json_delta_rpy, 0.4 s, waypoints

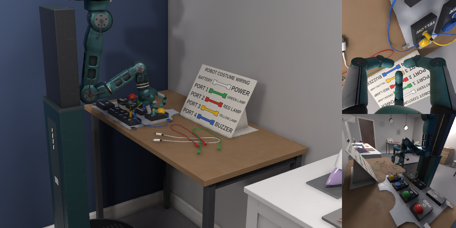R 350 -50 101, 63 15 -76, 61 51 60, 24, tips 0 -21 136, 18 10 137, -18 10 136. Base. Camera -753 -1921 825, 50 80 -33, 85 -53 0

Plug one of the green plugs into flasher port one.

{"arm": {"position": {"x": 25.1, "y": -61.6, "z": -7.6}, "rotation": {"roll": 10.9, "pitch": -1.3, "yaw": -36.1}, "thumb": {"thumb_x": 0.0, "thumb_y": 0.8, "thumb_z": 0.6}, "index": {"index_x": 0.1, "index_y": -0.1, "index_z": -0.1}, "middle": {"middle_x": -0.2, "middle_y": -0.1, "middle_z": -0.1}}, "base": {"forward": 0.2, "left": 0.0, "turn_left": 0.0}}
